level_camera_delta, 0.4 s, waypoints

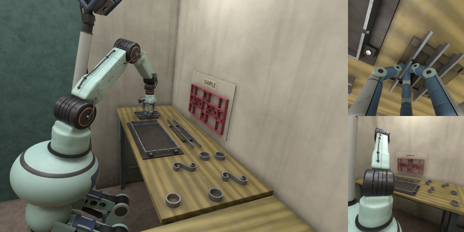R -134 484 1318, 0 100 0, -37 1 93, 0, tips 0 -10 146, 5 4 145, -5 4 146. Base. Camera 507, 3 34 94, 100 -8 0

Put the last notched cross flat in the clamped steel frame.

R502475491500500500526t500524484i473484476m527483476 B500500500
